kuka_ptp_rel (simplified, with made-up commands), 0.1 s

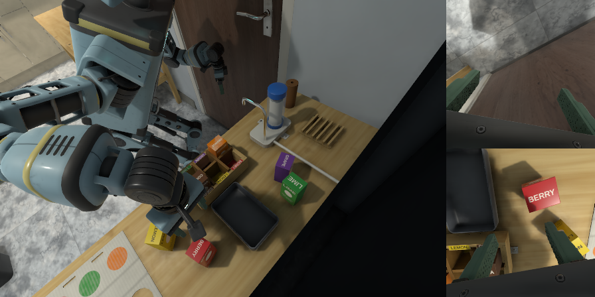R joints 73 126 -55 114 -69 72 33, 270 -599 923, 2 -1 -100, -63 -78 0, 67. L joints 23 28 -17 128 24 -108 32, 319 252 631, 0 0 -100, 0 100 0, 110. Torso joints 337. Base. Camera 412 -752 1399, -11 58 -81, 99 -3 -15

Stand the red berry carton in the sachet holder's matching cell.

R: PTP_REL {A1 0.85, A2 -1.67, A3 -0.88, A4 -3.19, A5 -0.87, A6 1.14, A7 -3.37}
L: PTP_REL {A1 -0.15, A2 0.02, A3 -0.03, A4 -0.20, A5 -0.06, A6 0.27, A7 -0.06}
SET_torso({t1 1.4})
